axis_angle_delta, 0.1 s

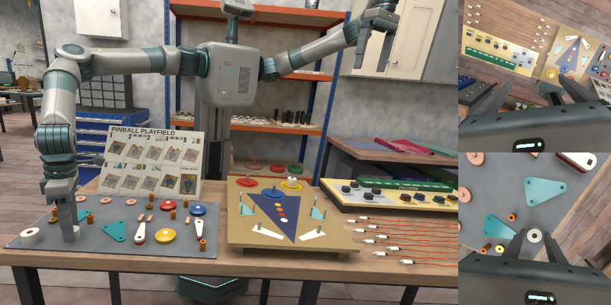R 465 -694 27, 0 0 -100, 100 -9 0, 51. L 632 229 533, 0 0 -100, 0 -100 0, 128. Base. Camera 1130 -598 452, -82 48 -30, 48 87 7

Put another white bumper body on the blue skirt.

right position: 0.0 0.0 -0.5; rotation: 0.74 0.67 0.01 0.1
left position: 0.0 0.0 0.0; rotation: -0.91 0.41 -0.04 0.1
base: 0.0 0.0 0.0
